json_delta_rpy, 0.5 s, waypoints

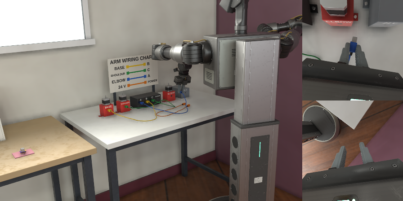R 400 -308 212, 5 13 -99, 94 -35 0, 36. L 631 144 82, 34 5 -94, 16 -99 0, 16. Base. Camera -1508 854 636, 94 -22 -26, -24 -97 -4

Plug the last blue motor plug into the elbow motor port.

{"right": {"position": {"x": 0.3, "y": -0.3, "z": -0.6}}, "left": {"position": {"x": 6.3, "y": 26.1, "z": -32.3}, "rotation": {"roll": 0.2, "pitch": 0.5, "yaw": 11.7}, "grip": 0.00}}
